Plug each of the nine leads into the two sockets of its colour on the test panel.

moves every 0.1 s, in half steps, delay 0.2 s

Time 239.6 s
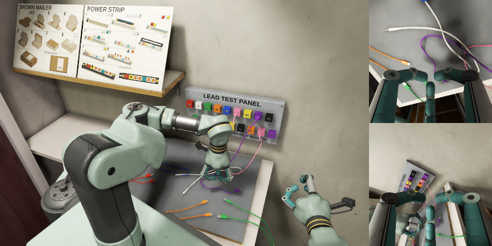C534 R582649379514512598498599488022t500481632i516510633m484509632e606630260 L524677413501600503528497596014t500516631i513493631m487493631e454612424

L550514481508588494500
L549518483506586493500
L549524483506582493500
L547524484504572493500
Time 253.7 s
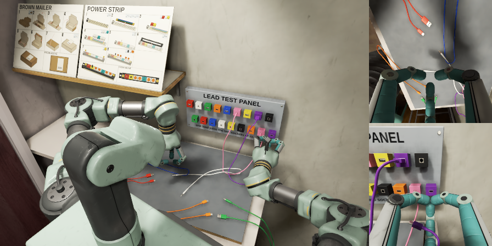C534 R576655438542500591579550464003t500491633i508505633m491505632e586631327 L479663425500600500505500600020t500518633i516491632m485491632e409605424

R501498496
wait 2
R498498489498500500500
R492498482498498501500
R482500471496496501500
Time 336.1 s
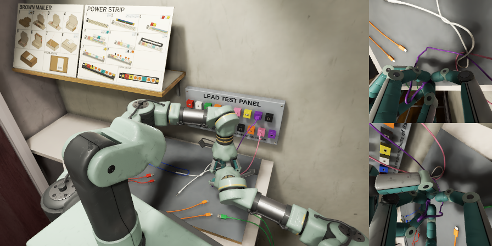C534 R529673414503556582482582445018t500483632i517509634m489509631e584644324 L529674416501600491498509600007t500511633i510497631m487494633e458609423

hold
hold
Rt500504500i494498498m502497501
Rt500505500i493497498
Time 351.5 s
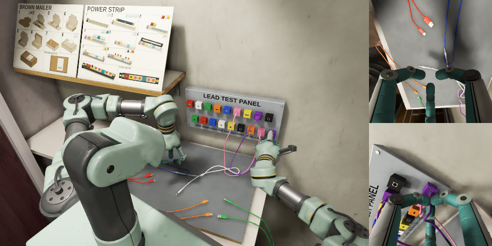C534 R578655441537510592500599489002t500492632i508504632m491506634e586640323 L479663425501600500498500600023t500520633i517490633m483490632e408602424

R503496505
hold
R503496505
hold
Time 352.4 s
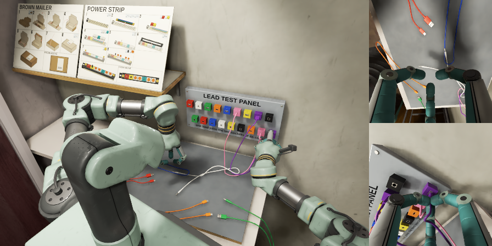C534 R578655442537510592500599489002t500492631i508504632m491506634e585640324 L479663425501600500498500600023t500520633i517490633m483490632e408602424

R499498494
hold
hold
hold
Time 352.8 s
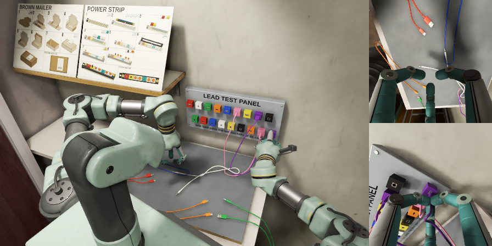C534 R578655442537510592500599489002t500492631i508504632m491506634e585640324 L479663425501600500498500600023t500520633i517490633m483490632e408602424

hold
R502496500
R503496503
R503496505
R505498505
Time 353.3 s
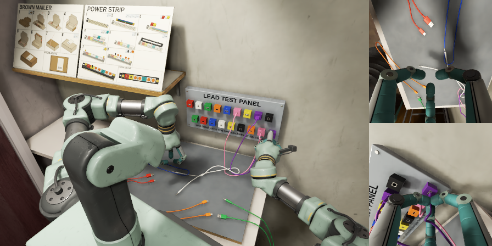C534 R578655442537510592500599489002t500492631i508504632m491506634e585640323 L479663425501600500498500600023t500520633i517490633m483490632e408602424

hold
hold
hold
R504496507t500513491i482490485m520488482
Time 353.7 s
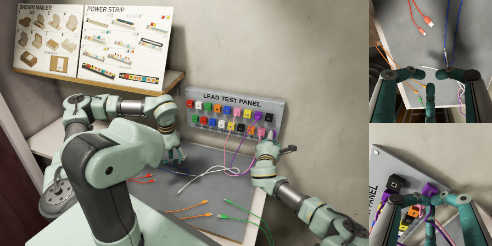C534 R578655442537510593500599489002t500492631i508504632m491506634e585640324 L479663425501600500498500600023t500520633i517490633m483490632e408602424

R508496510t500517487i477487478m524486475
R509496514t500517486i477487477m525485474
R510496517m525485473
hold
hold
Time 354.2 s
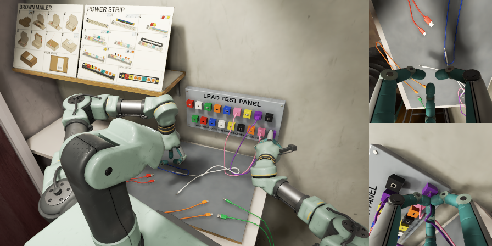C534 R578655443537510593500599489002t500492631i508504632m491506634e585640324 L479663424501600500498500600023t500520633i517490633m483490632e408602424

hold
hold
R506498512
R507498514
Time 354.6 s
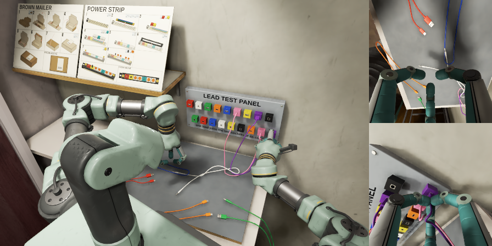C534 R579655443537510593500599489002t500492631i508504631m491506634e585640325 L479663424501600500498500600023t500520633i517490633m483490632e409602424

R509498516
R510498519
hold
hold
hold
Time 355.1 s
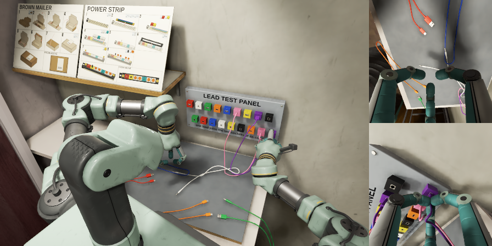C534 R579655443536510593500599489003t500492631i508504631m491506634e584640325 L479663424501600501498499600023t500520633i517490633m483490632e409602424

R506498510 L506510493500496500500t500497500i497502500m502501501
R502498500i477487478m525485474 L510524482500488500500t500498499i497502498m503502499
Rt500510492i484491486m518489482 L519550463500478500500t500498500i498501500m502501500
Rt500497499i498499496m503498493 L525570444500468500500t500498499i497502498m503502498
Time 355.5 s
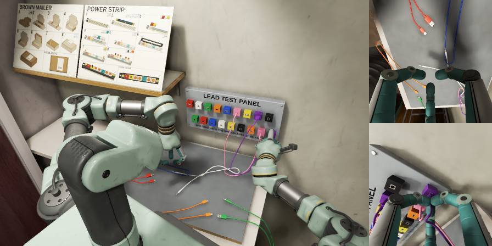C534 R579655443536510593500599489003t500492631i508504631m491506634e584640325 L479664424501600501497499600020t500518633i516491633m484491633e409602424

Rt500487503i509506501m492504499 L530582431500462500500t500501500i500500501m500500501
R500496500t500486503i512508502m490506499 L531586427498462500500t500499500
R495492495t500485505i513509504m490506502 L527572438498468500500t500500501m499500501
R490492490t500494501i506504502m495503501 L519554455500478500500
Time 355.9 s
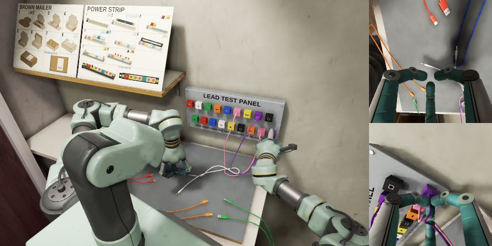C534 R579656444537510592500599489011t500487630i511506630m488507631e585640325 L483675416500600501480500598017t500517632i514492632m486492632e413608426

R484490480t500500499i501501501m499501501 L511530472500488500500
R476490472t500502499i499499500e506500491
R468490460e507506487
R458490449502500500500e508512481
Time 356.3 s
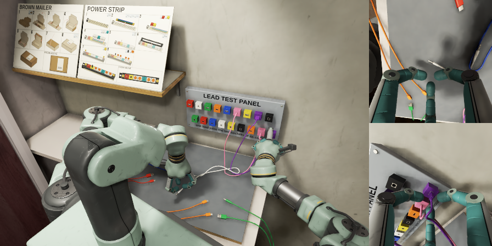C534 R577655442537510592500599489029t500477633i520512633m481511633e585640324 L486684410500600500469500595017t500517633i514492633m486492633e419616426

R452488431506502499500e509528471 L500498498
R446484414510504500500e509540461
R442480394512504501500
R440478379514502501500t500504500i496498500m503498500
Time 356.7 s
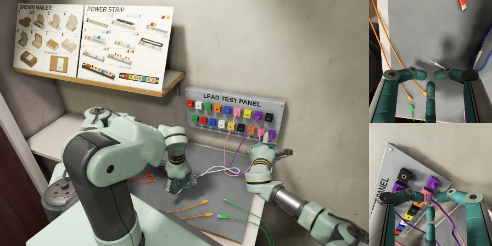C534 R571654434537509592500600491028t500478632i519511633m481511633e586642321 L487684409500600500468500595017t500517633i514492633m486492633e419616426

R435484372508488502500t500502499i496498498m504498498
R434492370501474502500t500508495i489493492m512493492
R434500370493458503500t500501499i497498498m503498498e555478402
R434504376487450503500t500506497i491495495m509495495
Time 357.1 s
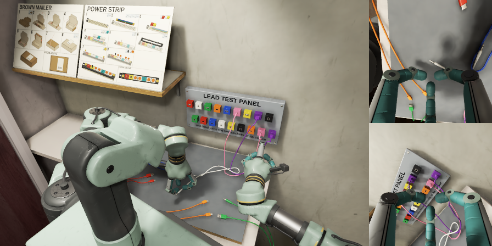C534 R562651419537504593499600496023t500481632i516510632m483510633e588650312 L487684409500600500468500595017t500517633i514492633m486492633e419616426

R444506397487454503500t500498503i504503504m495503504
R456506424489464504500t500502500i497499500m502499500
R472504454493478503500t500497503i506503504m494503504
Ri504502503
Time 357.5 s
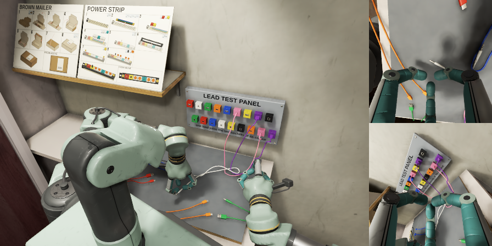C534 R551652398512510599499600490011t500485631i511506629m489506630e597646297 L487684409500600500468500595017t500517633i514492633m486492633e419616426

hold
hold
hold
hold
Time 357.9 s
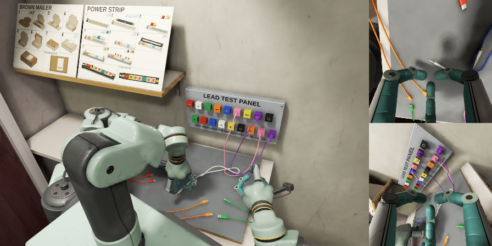C534 R548653394505512599499599488018t500483633i515508632m485508632e600643292 L487684409500600500468500595017t500517633i514492633m486492633e419616426

hold
hold
R498498500
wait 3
L494508501
L487522503
L478540505500498500500
L474550504
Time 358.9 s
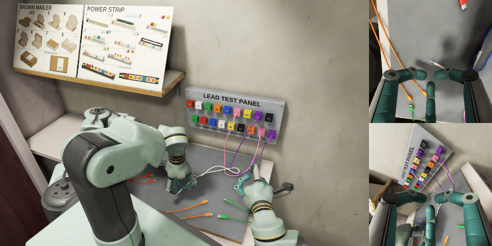C534 R548653394505512599499599488019t500482633i515509633m485508632e600643292 L486685409500600500468500595017t500517633i514492633m486492633e419616426

L479550503
L485542501
R500496498 L494530501
L496520499
